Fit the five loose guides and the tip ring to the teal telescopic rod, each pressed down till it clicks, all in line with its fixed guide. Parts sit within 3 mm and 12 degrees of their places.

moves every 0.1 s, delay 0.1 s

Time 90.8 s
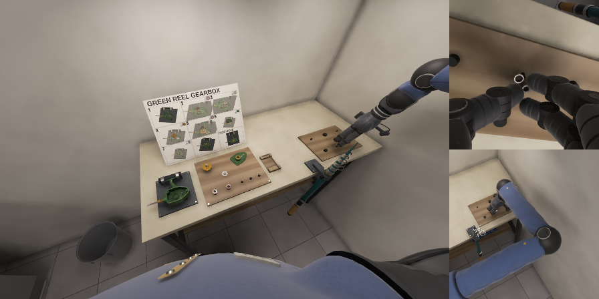C549 R648635380478597513420490441000t500488676i515512679m485505676e690512269

R488442486499491500500m500501500e496480487
R482439479498489501500t500505498i500491497
R476442471497487501500t500507497m500499499
R472448465497485501500i500491496
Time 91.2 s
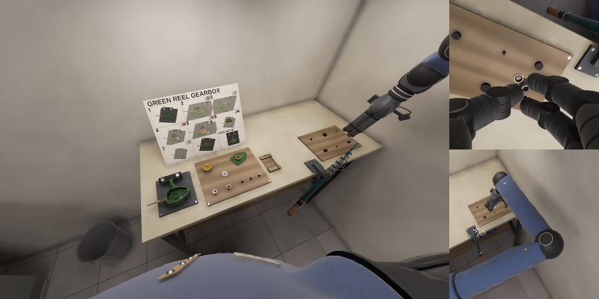C549 R643612373476597509428489432000t500488676i515512679m485506676e689504262

R469452462497483500500i500490496
R466457458496482500500m500499500
R463462456495481501500
R462467454495480501500
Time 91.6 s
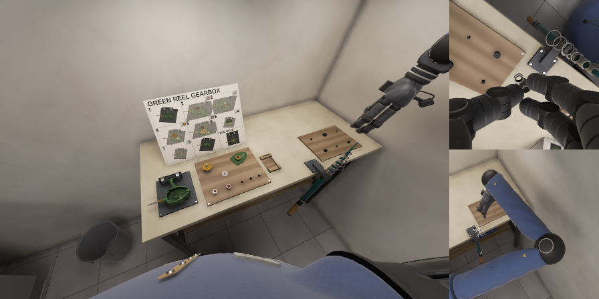C549 R630593357475597500446486417000t500488676i515512679m485505676e686493254

R462474454496479500500
R467483459496480500500
R476493470496484500500e484473499
R485499482497489501500e483474501
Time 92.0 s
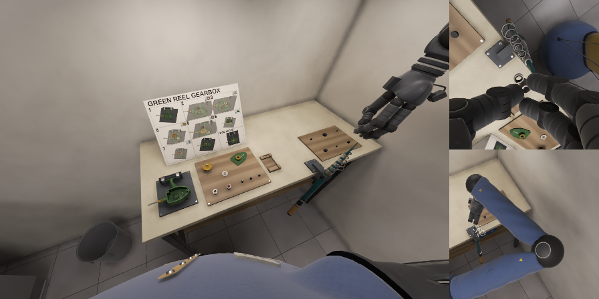C549 R616584339478597489471483406000t500488676i515512679m485505676e681483249

R493500492498495501500
hold
hold
R499499499
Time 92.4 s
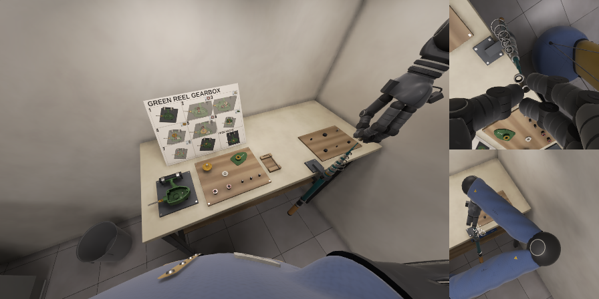C549 R614584336478596485477480405000t500488676i515512679m485505676e677476249

hold
R497499499
hold
hold
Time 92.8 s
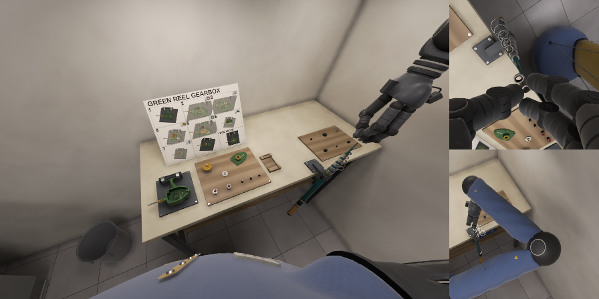C549 R614584336478596485477480405000t500488676i515512679m485505676e677476249

hold
R500500499499496501500
R500501499498492501500
R500502499
R499503499500498500500
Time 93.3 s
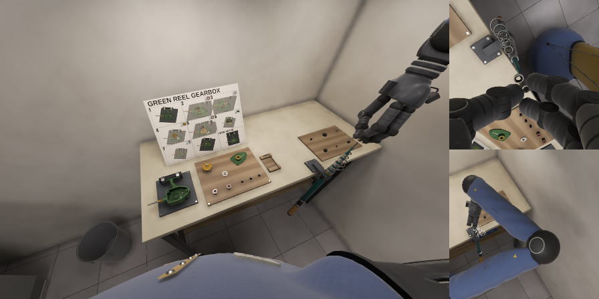C549 R614585336478596482483478404000t500488676i515512679m485505676e675474251

R499506498
R499508498
R499509499
R499510500
